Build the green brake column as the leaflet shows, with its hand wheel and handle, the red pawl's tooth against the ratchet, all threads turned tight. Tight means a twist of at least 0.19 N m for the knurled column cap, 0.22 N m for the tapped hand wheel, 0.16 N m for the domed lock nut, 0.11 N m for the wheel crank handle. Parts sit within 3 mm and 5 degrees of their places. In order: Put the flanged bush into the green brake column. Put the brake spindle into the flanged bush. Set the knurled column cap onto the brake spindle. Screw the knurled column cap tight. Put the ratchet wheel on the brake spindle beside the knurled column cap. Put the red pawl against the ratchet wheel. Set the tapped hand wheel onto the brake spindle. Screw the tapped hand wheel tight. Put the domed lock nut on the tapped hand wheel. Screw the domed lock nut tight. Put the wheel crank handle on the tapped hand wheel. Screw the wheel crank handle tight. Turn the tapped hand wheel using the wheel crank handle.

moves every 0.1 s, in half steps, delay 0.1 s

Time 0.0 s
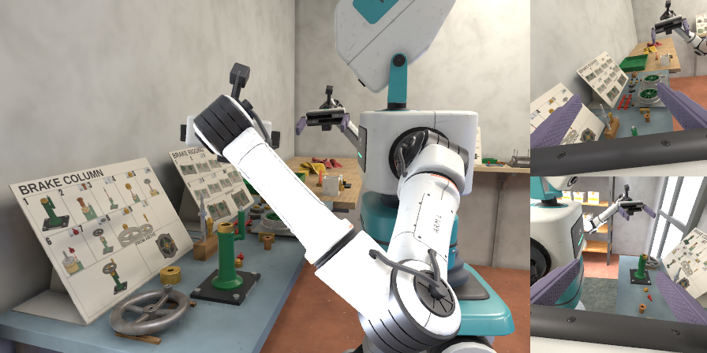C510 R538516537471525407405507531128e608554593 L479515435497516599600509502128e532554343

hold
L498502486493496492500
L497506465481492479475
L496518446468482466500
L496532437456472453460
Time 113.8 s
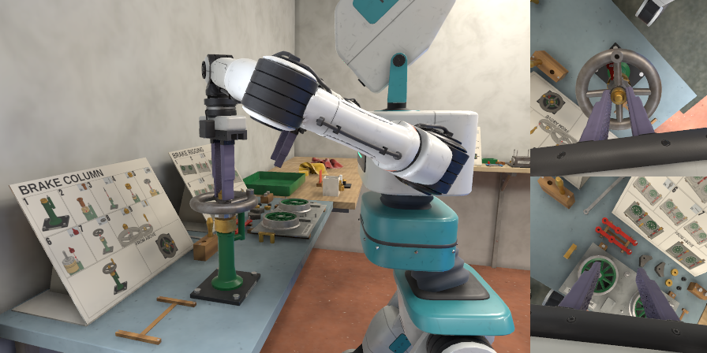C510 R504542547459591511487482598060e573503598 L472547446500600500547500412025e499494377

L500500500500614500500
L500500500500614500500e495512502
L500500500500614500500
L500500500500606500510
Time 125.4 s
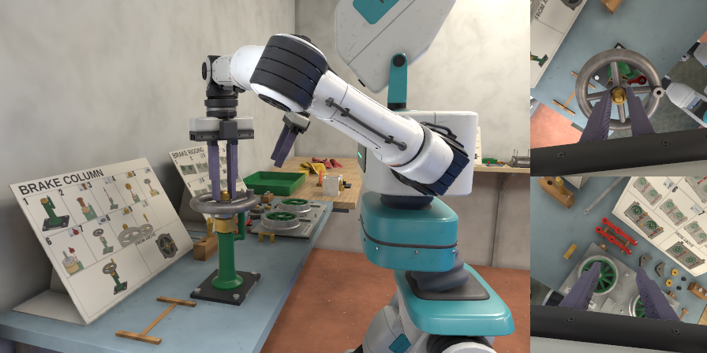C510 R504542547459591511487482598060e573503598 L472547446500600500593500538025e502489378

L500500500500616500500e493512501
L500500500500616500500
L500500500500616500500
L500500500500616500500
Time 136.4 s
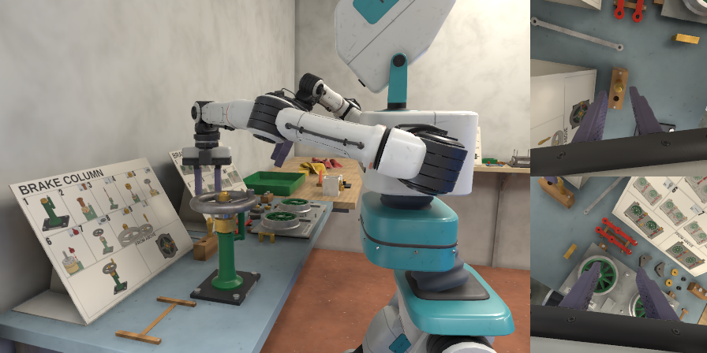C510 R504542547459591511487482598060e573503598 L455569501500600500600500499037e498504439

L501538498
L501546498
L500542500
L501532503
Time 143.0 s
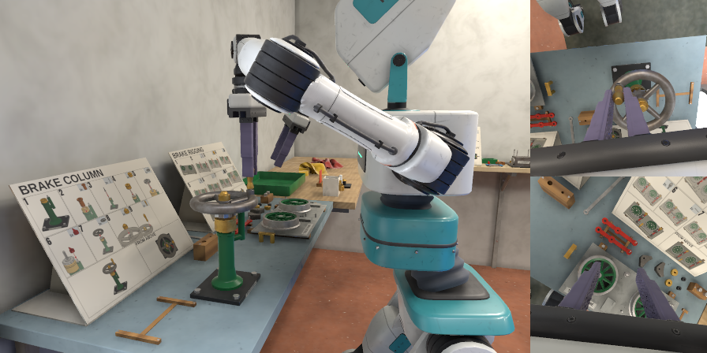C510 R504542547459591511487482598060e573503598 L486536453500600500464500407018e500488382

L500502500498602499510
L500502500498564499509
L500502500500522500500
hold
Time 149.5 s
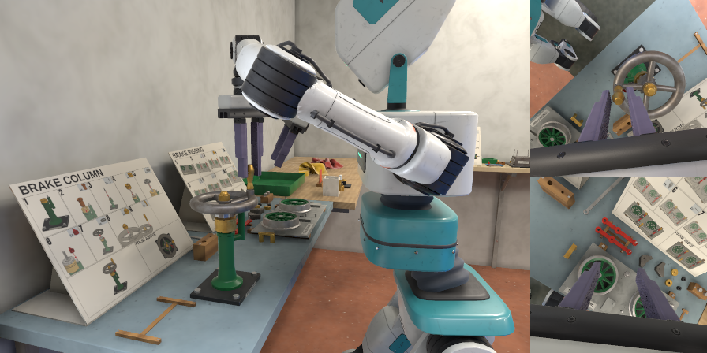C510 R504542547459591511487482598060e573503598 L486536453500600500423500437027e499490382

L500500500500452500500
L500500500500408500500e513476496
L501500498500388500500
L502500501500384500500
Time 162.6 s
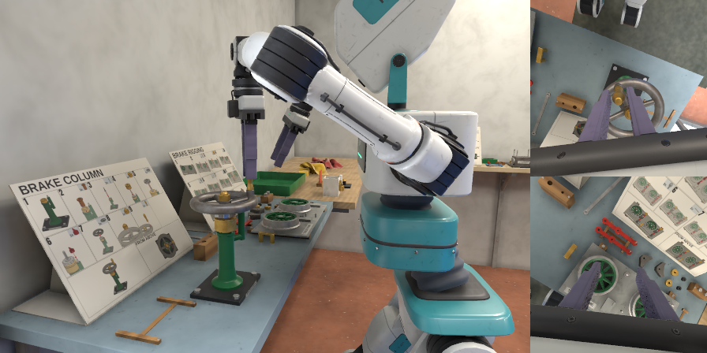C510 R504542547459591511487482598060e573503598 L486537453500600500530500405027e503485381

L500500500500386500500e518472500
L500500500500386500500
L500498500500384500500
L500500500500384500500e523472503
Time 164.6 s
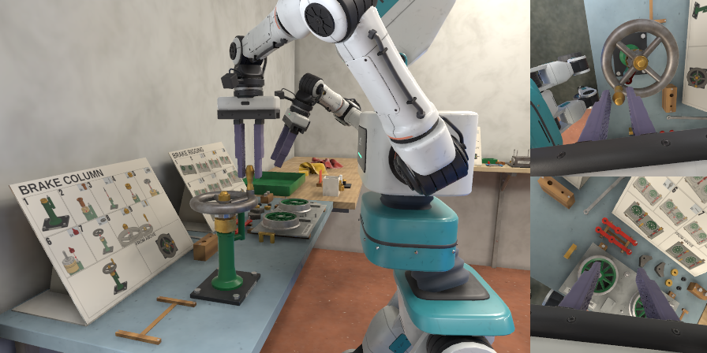C510 R504542547459591511487482598060e573503598 L486537453500600500403500524027e520463386

L500500500500498500500
hold
hold
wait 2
L500500500500544500500
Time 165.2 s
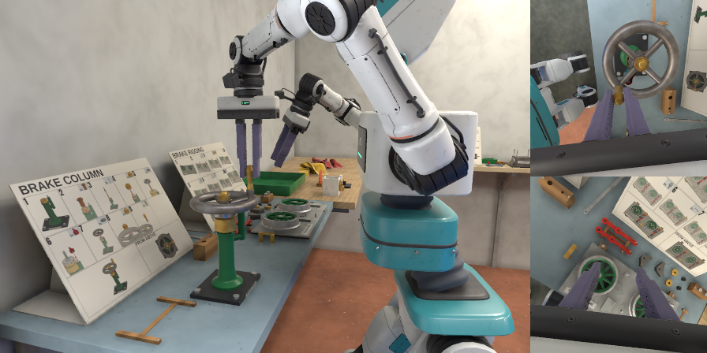C510 R504542547459591511487482598060e573503598 L486537453500600500402500522018e520463386

L500500500500590500500
L500500500500604500500
L500500500500604500500
L500500500500604500500
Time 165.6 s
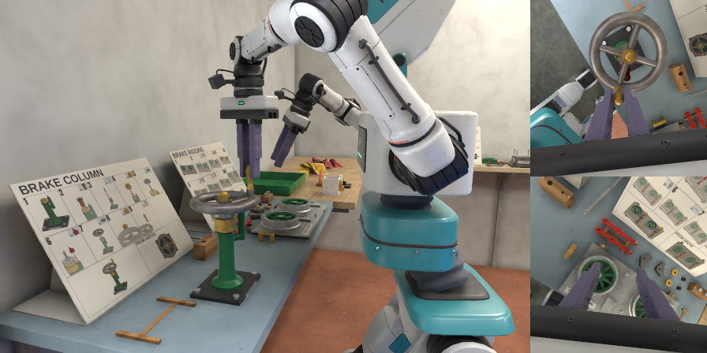C510 R504542547459591511487482598060e573503598 L486537453500600500427500569018e516468384

L500500500500604500500
L500500500500606500500
L500500500501606498500e481526493
L500500500501604498500
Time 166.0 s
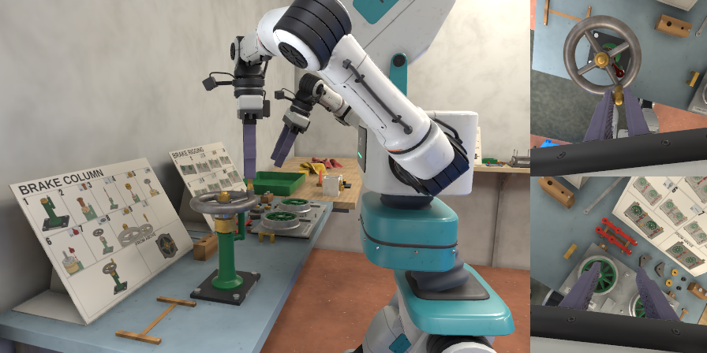C510 R504542547459591511487482598060e573503598 L486537453500600500499500600018e510474382

L502500501500604500500
L502500501500606500500
L500500500501606498500e483522498
L500500500501604498500
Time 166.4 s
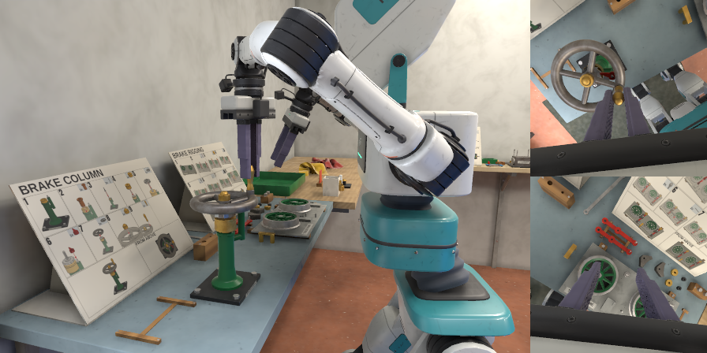C510 R504542547459591511487482598060e573503598 L486537453499600500572500570018e506480381

L500500500500604500500
L502500501500604500500
L500500500498604499500e487520503
L500500500498606499500
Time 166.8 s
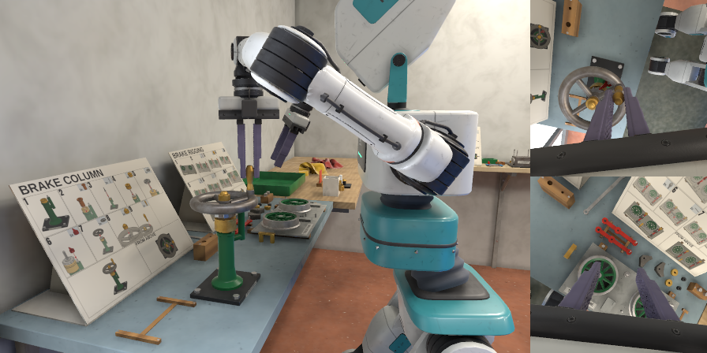C510 R504542547459591511487482598060e573503598 L486537453500600500600500497018e502486381

L501500498500606500500
L501500498500604500500e497504501
L500500500498604499500e502496501
L500500500498598499500e498500504
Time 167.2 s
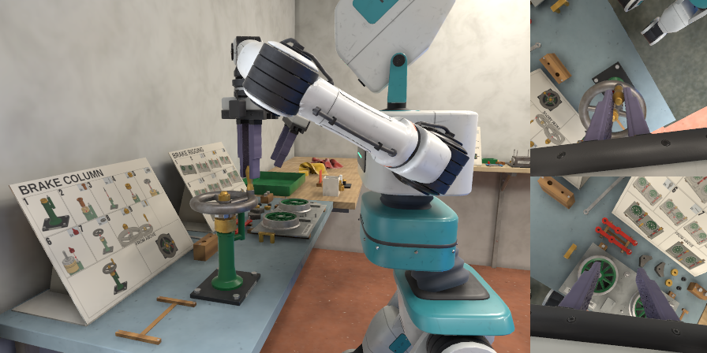C510 R504542547459591511487482598060e573503598 L486537453500600501567501426018e500489381

L500500500500588500500e502496501
L500500500500572500500
L500500500500554500500
L500500500500530500500
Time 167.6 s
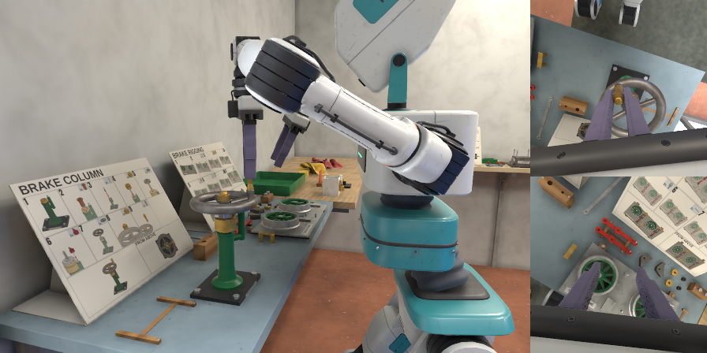C510 R504542547459591511487482598060e573503598 L486537453500600500508500400018e500489382

hold
hold
L502500501500514500500
L502500501500526500500e504490500
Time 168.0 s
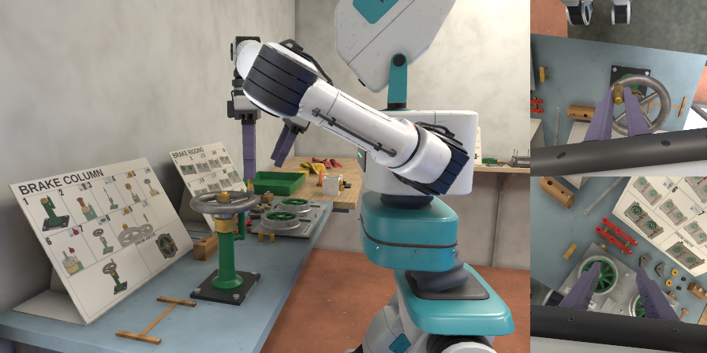C510 R504542547459591511487482598060e573503598 L486537453500600500495500400018e500490382

L499500502500528500500e510482498
L499500502500522500500
L499500502500514500500
hold
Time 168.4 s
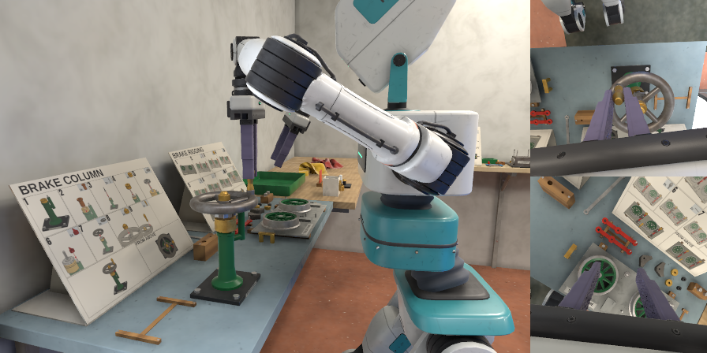C510 R504542547459591511487482598060e573503598 L486537453500600500478500402018e501488382

hold
L497500505500494500500
L495500511500486500500
L494500513502480501500
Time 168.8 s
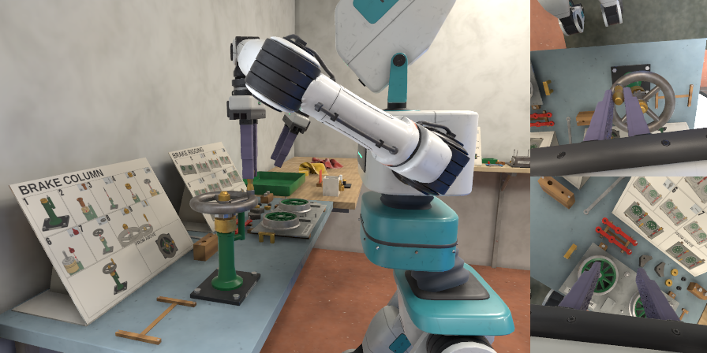C510 R504542547459591511487482598060e573503598 L486537453500600500478500403018e501488382

L493500514502476501500
L490500515502474501500
L487500516502472501500
L486500515502470501500e503488513
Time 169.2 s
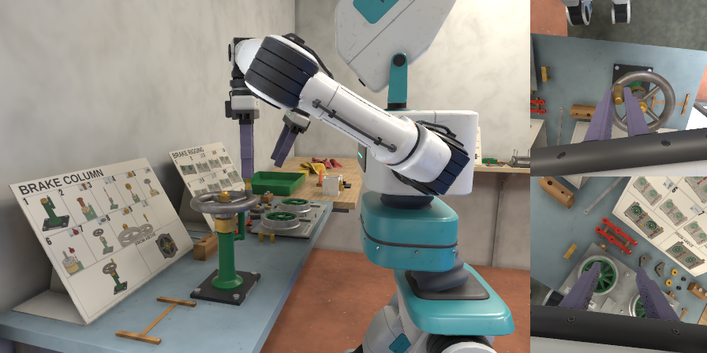C510 R504542547459591511487482598060e573503598 L485537456500600500496500400018e500487385

L484500514502468501500
L484500514501468503500
L483500512501468503500
L481500511502468501500
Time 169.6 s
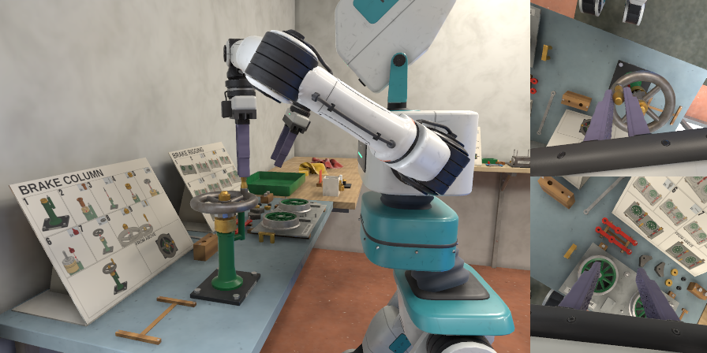C510 R504542547459591511487482598060e573503598 L482537459501600499520499402018e500485388

L482500509502470501500
L483500507501474503500
L484500505501476503500
L485500504501478503500
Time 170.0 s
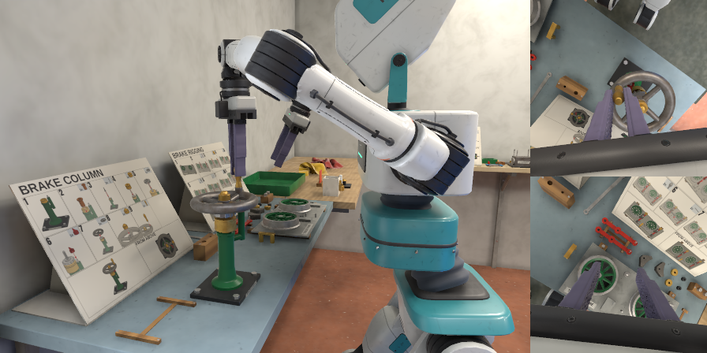C510 R504542547459591511487482598060e573503598 L479537461501600500542499409018e500484391

L486500502502482501500
hold
L496500500499498502500
hold
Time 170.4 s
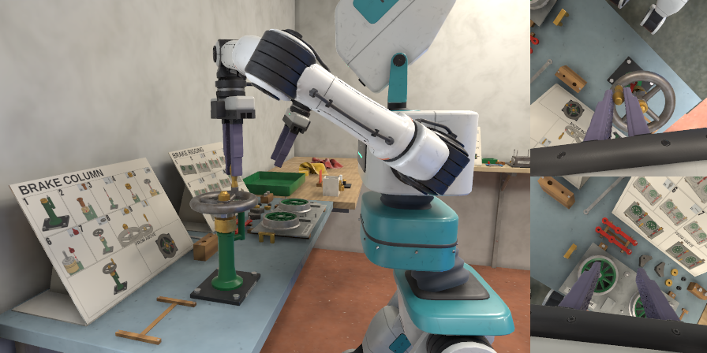C510 R504542547459591511487482598060e573503598 L477537461501600500554500416018e500484391

hold
L498500499501502503510
L498500499501502503509
hold
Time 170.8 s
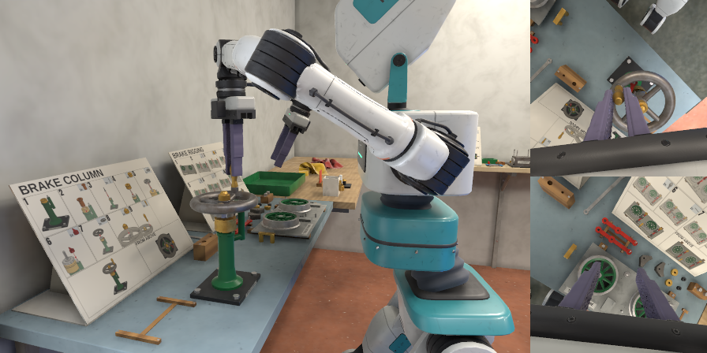C510 R504542547459591511487482598060e573503598 L477537461500600500554500416018e500484392

L498500499
L500496500
L500476500
L501454498500496500503e513478509
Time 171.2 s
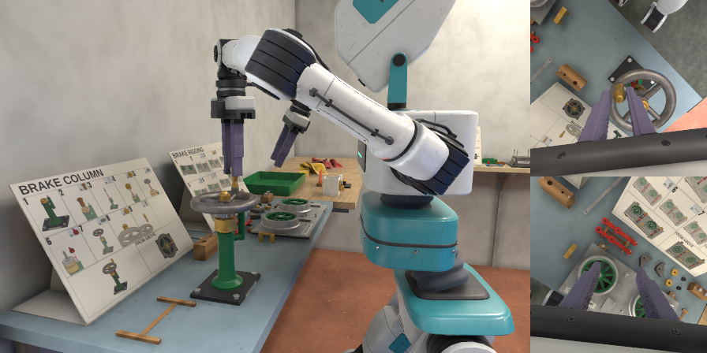C510 R504542547459591511487482598060e573503598 L476537461499600500554500416027e500484391

L500446496503472504500e521468499
L500448491506446510536e526466488
L498460486510430512500e528470476
L500472482512424511540e530476468
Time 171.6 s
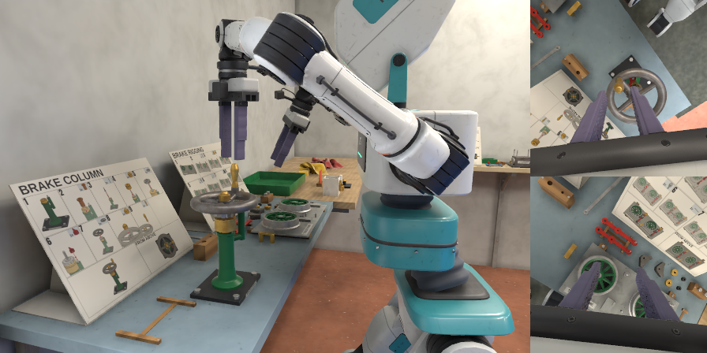C510 R504542547459591511487482598060e573503598 L476526460496600502570504429050e504477391

L498478481512422511529e531478466
L498480481515422510516e531480466
L498482481518422509500e531482464
L499484479521422508500e532484463
